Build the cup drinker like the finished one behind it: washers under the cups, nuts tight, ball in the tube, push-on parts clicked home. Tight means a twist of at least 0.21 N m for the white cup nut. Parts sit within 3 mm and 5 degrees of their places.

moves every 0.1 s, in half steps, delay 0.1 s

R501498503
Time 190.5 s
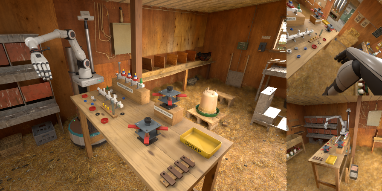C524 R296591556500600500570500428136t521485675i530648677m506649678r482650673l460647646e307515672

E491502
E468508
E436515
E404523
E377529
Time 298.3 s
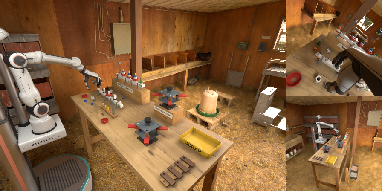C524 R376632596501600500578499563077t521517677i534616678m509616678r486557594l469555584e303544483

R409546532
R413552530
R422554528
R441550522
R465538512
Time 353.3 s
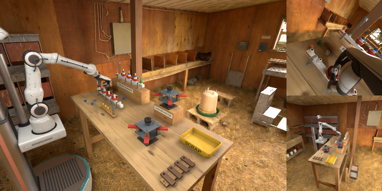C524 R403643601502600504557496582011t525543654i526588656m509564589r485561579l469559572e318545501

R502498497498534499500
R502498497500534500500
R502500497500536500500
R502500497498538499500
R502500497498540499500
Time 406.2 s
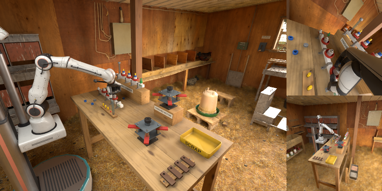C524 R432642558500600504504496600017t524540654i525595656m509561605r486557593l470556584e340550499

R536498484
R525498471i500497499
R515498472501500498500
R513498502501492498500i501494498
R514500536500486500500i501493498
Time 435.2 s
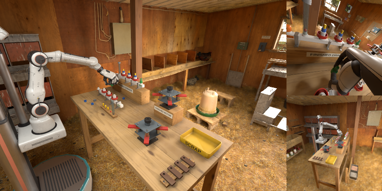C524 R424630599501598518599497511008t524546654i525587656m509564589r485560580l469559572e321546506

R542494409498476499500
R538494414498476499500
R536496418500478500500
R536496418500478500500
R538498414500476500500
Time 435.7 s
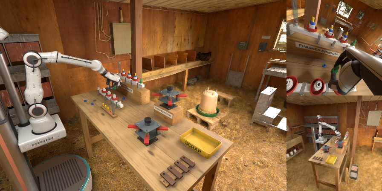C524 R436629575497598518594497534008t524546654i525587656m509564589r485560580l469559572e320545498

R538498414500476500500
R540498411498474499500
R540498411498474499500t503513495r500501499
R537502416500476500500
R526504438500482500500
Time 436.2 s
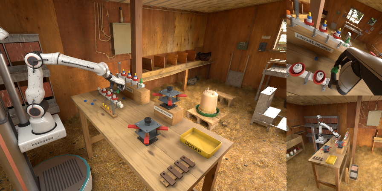C524 R446629550494598516583496555008t524546654i525587656m509564589r485561580l469559572e327546495

R515506464500490500500
R507508483
R499510494497498500500
R497506500
hold
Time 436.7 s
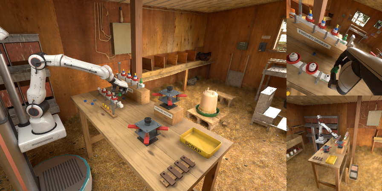C524 R451631541492598516578496563008t525546654i525587656m509564589r486561580l469559572e333548494

R498498499
hold
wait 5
R496500502
hold
hold
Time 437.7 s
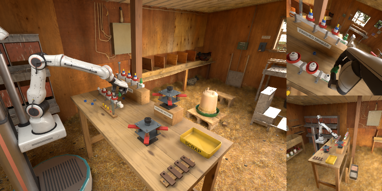C524 R451631541492599515578497563008t526546654i525587656m509564589r486561580l469559572e333548494

hold
R493504500507498493500
R487516501512498486500
R488534499511502488500
R491548499507502490500
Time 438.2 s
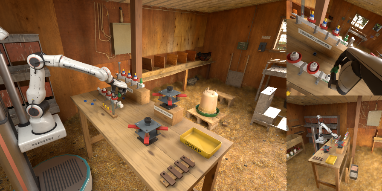C524 R450633542496598519577490564008t526546654i525587656m509564589r486561580l469559572e331547494

R496546499503500495500
R498534499
R498522499
R498514499
R499506502
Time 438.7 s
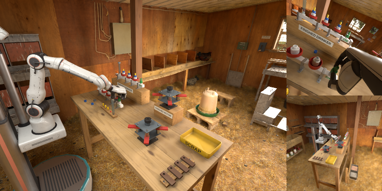C524 R449644542500597523576485563008t526546654i525587656m509564589r486561580l469559572e332547493

R502500504
R505498506
R504500505
R500502503495500507500
R502504501492500511500t500514495i502487494
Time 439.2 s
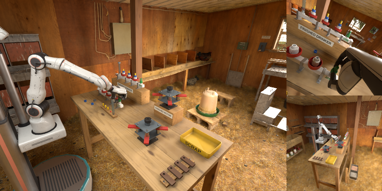C524 R450645543500597522577485563008t526546654i525587656m509564589r486561580l469559572e333548494

R500506500490500510500
R498508499491500509500
R497506500495500507500
hold
hold
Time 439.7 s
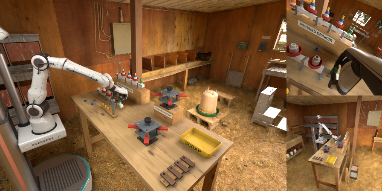C524 R450646543492598516577496563008t524546654i525587656m509564589r486561580l469559572e336549495

hold
R497502500t503521489i504479488m500499501r500500501
R497508500t504530484i506471482
R497516500m500500501r499500500
R497520500t505532483i507469481r500500499
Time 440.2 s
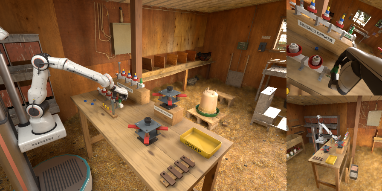C524 R450647543492598516577496563007t524546654i525587656m509563589r486561580l469559572e337549495

R496522502
R496528502m500500499
R496534502
R495538504
hold
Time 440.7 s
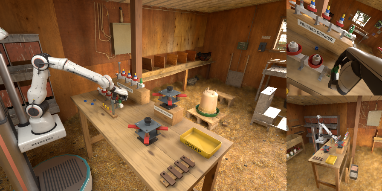C524 R450648543493598516578495563008t525546653i525587656m509564589r486561580l469559572e337549495

hold
R496520502t503529487i505473485
R496506502t503526489i505475488
R496498502t502524490i504477489
R496492502t502522490i503478489
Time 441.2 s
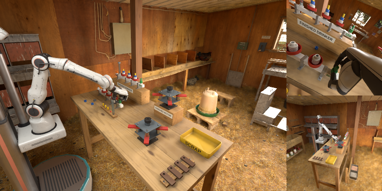C524 R450648542492598516578496563008t525546654i526587656m509564589r486561580l469559572e337549495

R497492500t503521490i504479489
Rt503520490i504480489
Rt503520491
Rt503519491i504481490
Rt502515494i503485493
R497496500t501505498i501495498
R496498502t500499500i499500500
Rt500499500i499501500
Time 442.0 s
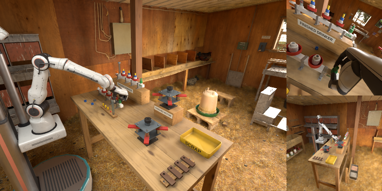C524 R450648543492598516578496563009t524546655i525587657m509564589r486561580l469559572e337549495

Rt500498500i500501500
Rt501498500i500502500
Rt501496499i500504499
hold
Rt500499500m500499505r500498503l500499502
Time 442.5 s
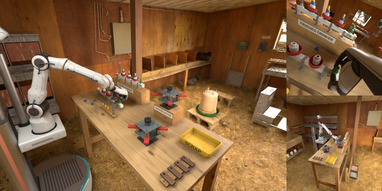C524 R449648543492598516577496563014t524542654i525591657m509564589r486561580l469559572e337549495

Rm500498510r500499505l501497508
Rm500497511r500496507l500499506
R500498497m500500509r500498509l500499503
Rm500501506l501500502
Rm500501504r500501505l501500502
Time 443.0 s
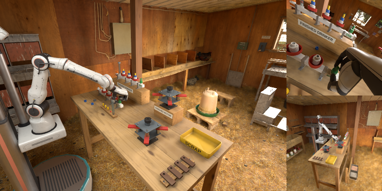C524 R450648543492598516577496563015t524541654i525593656m509561602r486557590l469557579e337549495

Rr500500503l501500502
Rl500500502
Rl500500502
R498484499l500500502
R498458499
R496438499i500499500l501499502
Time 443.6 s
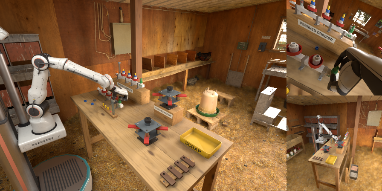C524 R450647543492598516577496563015t524541654i525593656m509562605r486557594l469557583e337549495

R491434499498502499500t500504499i500496499m500500498r500500498l501499500
R475450497497506498500t500501500i500499500m500500501r499500500l501499501
R449478493493512495500t500505499i500496499m500500499r500500498l500500499
R424506490490518493500t500499501i500500501m500500502r500500501l500500501
R405528489488522489500t500502499i500497499m500500499r500500499l500500499
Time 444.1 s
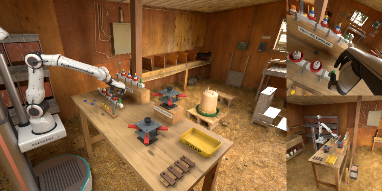C524 R444634542495599514581496559011t524544654i525591656m509562604r486557593l470556584e325546494

R402544490487522491500t500498501i500500501m500500501r500500501l500500501
R409556490487520494500
R434554493489516495500
R459544496492510497500t500499500
R480530498l501500500
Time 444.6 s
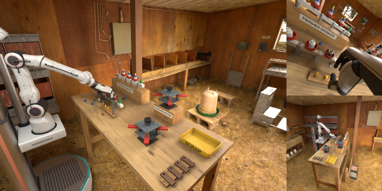C524 R422646539505600504590494543011t524543655i525590657m509561605r486557594l469556584e300544489

R491522499
R498512499
Ri500500499
hold
hold
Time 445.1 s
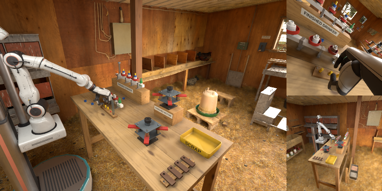C524 R419651538505600502591495541012t524543655i525590657m509561605r486557594l470556584e300544488

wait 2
R499516502t500501500i500499500
R499532504t500503499i500497499m500500499r500500499l500500499
R500534503t500502500i500498500m500500501r500501500l500500501
R500524500t500501500m500500501l500500501
R498512499t501505498i501495498m500500497r500501497l500500498
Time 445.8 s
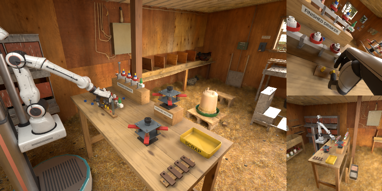C524 R419656539505600502591495541009t524545654i525589656m509561605r486557593l470556584e303544489

Rt500499500i500500501m500501500r500499500l501500500
R500498500t500503499i500497499m500501499r500500499l501500499
Rt500500501i500499501m500500502r500500502l500500501
Rt500503501i501496500
Rt499503501i500496501
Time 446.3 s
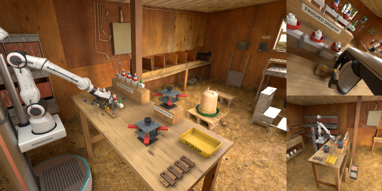C524 R419658539505600502591495541005t525547654i525586656m509562604r486557593l470556584e304544490

Rt499504500i500495500
Rt500503500i500495500
Rt500503500i500495500
Rt500501499i500498499
Rt501505497i501495496m500501497r500500496l501500497
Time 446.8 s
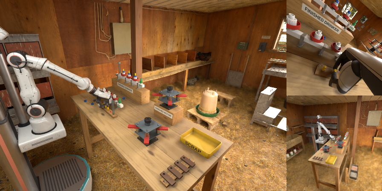C524 R419658539505600502591495541000t524551655i526581657m509561605r486557594l469556584e304544490

Rt502509495i502491494m500500495l501501496
Rt502510495r500500496
Rt501510496i502491496m500500495r500500496l501501496
Rm500500496r500500496
Rm500500496r500501496l500501497
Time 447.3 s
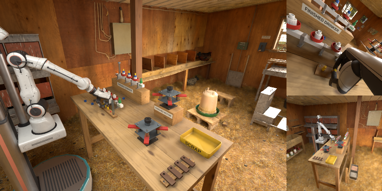C524 R419658539505600502591495541000t524552654i526579656m509562599r486557589l470557580e304544490

Ri501491496m500500496r499501496l500501497
Rm500500496r499501496l500501497
Rm500500496r500501496l500501497
Rm500501496r500501497l500501497
R500500500
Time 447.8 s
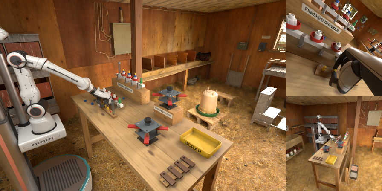C524 R419658539505600502591495541000t524552654i526579656m509562592r486558582l469559574e304544490

Rm500502498r499502498
hold
hold
R500484500
R502468501
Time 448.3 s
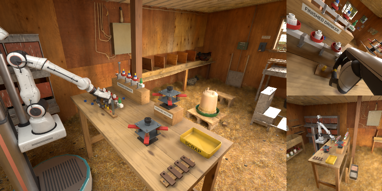C524 R419658539505600502591495541000t524552654i526579656m509564589r485560580l469559572e304544490

R504452505
R509442511500496500500
R520430527500490500500
R531428539499486502500
R539430549499482502500
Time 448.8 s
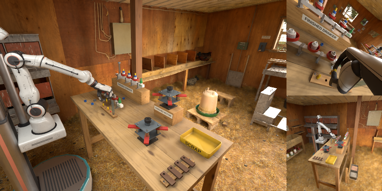C524 R423642543505600502589494546000t524552654i526579656m509564589r485560580l469559572e301544489

R544436553502480501500
R542444551503480500500
R536458547503482500500
R530474538501486498500
R520490524501492498500
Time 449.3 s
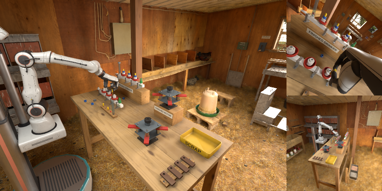C524 R433628556504600503580495560000t524552654i526579656m509564589r485560580l469559572e313544493

R509500511503496500500
R504504505503498500500
hold
hold
hold
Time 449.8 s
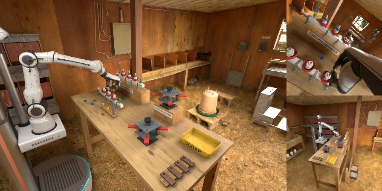C524 R436628560504600503577495563000t524552654i526579656m509564589r485560580l469559572e317545495

hold
hold
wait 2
R500500497505500493500
R501502496511500488500
R499504494511500488500
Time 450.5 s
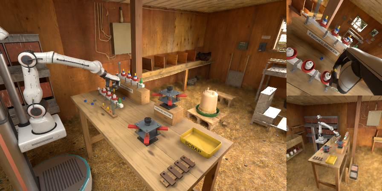C524 R436628560506600505577492563000t524552654i526579656m509564589r485560580l469559572e316544494

R498510496507500490500
R498510496508500489500
R498510496512500486500
R498510496510500490500
R498508496
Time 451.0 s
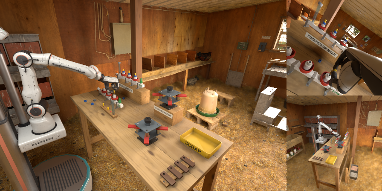C524 R436630560517597514575478562000t524552654i526579656m509564589r485560580l469559572e311544492

R497504498
R495502497
R493502495
R493502495499500502500
R499502502493500510500
